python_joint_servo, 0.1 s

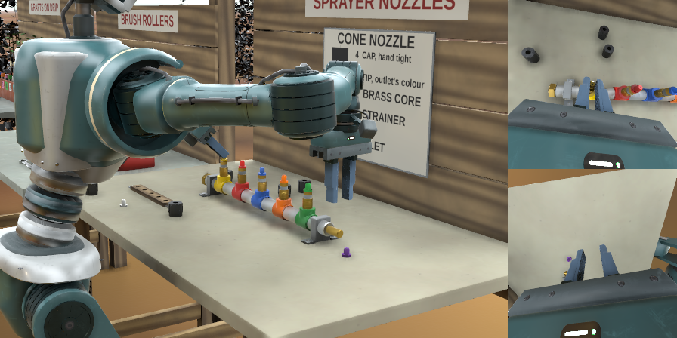R joints 105 73 -101 119 -84 91 -51, 382 -321 169, 0 0 -100, -99 -11 0, 28. L joints 107 78 -124 120 -134 40 56, 505 330 125, 70 -10 -70, -14 -99 -1, 11. Torso joints 388. Base. Camera -441 -1351 499, 52 83 -21, 85 -53 0
right.servo_j([1.834, 1.276, -1.756, 2.069, -1.471, 1.588, -0.892])
right.gripper.move(0.028)
left.servo_j([1.876, 1.353, -2.163, 2.096, -2.332, 0.705, 0.980])
left.gripper.move(0.011)
torso.move(0.388)
base.move(0.000, 0.000, 0.000)

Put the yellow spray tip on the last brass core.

right.servo_j([1.833, 1.274, -1.756, 2.067, -1.471, 1.588, -0.892])
left.servo_j([1.860, 1.348, -2.165, 2.090, -2.353, 0.694, 0.996])
left.gripper.move(0.000)
